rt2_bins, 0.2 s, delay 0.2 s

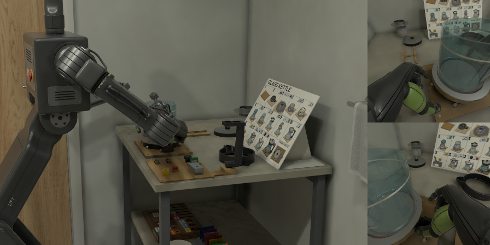R 474 78 51, 2 58 -81, 100 -4 0, 47, tips 15 4 125, 15 89 126, 6 44 75, -10 40 66, -21 39 59. L 443 274 48, -4 -56 -83, -100 6 0, 47, tips 15 -4 125, 15 -89 125, 6 -44 74, -10 -40 66, -21 -39 59. Base. Camera -296 -1799 623, 39 89 -24, 92 -40 0

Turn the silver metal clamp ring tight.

0 153 148 128 129 128 151 131 128 128 128 128 128 128 128 128 128 128 128 128 128 128 128 103 108 128 128 127 149 131 128 128 128 128 128 128 128 128 128 128 128 128 128 128 128 128 128 128
